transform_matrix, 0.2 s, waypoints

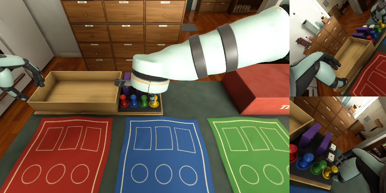R 570 -32 62, 0 0 -100, 94 -34 0, 25, tips 13 20 105, 18 58 106, 4 57 106. L 494 278 171, 0 0 -100, -98 17 0, 35, tips 12 -15 104, 18 -63 106, 3 -63 105. Base. Head 0 28. Camera 266 2 401, 66 0 -75, 0 -100 0
right matrix: 0.339 0.941 0.000 0.570 0.941 -0.339 0.000 -0.032 0.000 0.000 -1.000 0.062; gripper: 0.025; thumb: 0.013 0.020 0.105; index: 0.018 0.058 0.106; middle: 0.004 0.057 0.106
left matrix: -0.175 -0.985 0.003 0.494 -0.985 0.175 -0.005 0.278 0.004 -0.004 -1.000 0.171; gripper: 0.035; thumb: 0.012 -0.015 0.104; index: 0.018 -0.063 0.106; middle: 0.003 -0.063 0.105
base: 0.000 0.000 0.000
head: 0.002 0.488

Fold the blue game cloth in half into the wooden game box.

right matrix: 0.339 0.941 0.000 0.570 0.941 -0.339 0.000 -0.032 0.000 0.000 -1.000 0.064; middle: 0.004 0.058 0.106
left matrix: -0.175 -0.985 0.003 0.493 -0.985 0.175 -0.004 0.278 0.003 -0.004 -1.000 0.171; index: 0.018 -0.064 0.106; middle: 0.003 -0.062 0.105
